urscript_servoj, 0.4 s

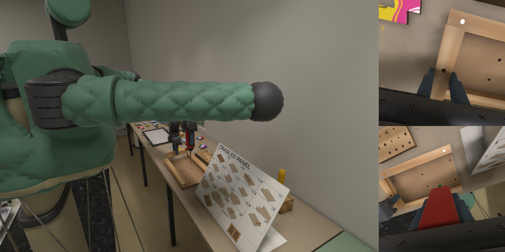R joints 88 16 -104 117 81 -78 100, 544 126 1048, -1 0 -100, 3 -100 0, 42. L joints 76 68 -115 127 60 -64 75, 507 344 879, 0 0 -100, 15 -99 0, 29. Torso joints 851. Base. Camera 250 -824 1515, 27 89 -36, 95 -31 -3
servoj([1.5387, 0.2846, -1.8221, 2.0433, 1.4200, -1.3549, 1.7540]) # right
rq_move(158) # right
servoj([1.3222, 1.1892, -2.0027, 2.2082, 1.0529, -1.1205, 1.3103]) # left
rq_move(188) # left
set_torso([0.851])
set_base([0.000, 0.000, 0.0000])

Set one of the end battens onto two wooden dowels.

servoj([1.5398, 0.2847, -1.8210, 2.0446, 1.4212, -1.3556, 1.7547]) # right
rq_move(181) # right
servoj([1.3159, 1.1824, -2.0015, 2.2044, 1.0470, -1.1157, 1.3161]) # left
rq_move(255) # left
set_base([0.000, 0.000, -0.0004])
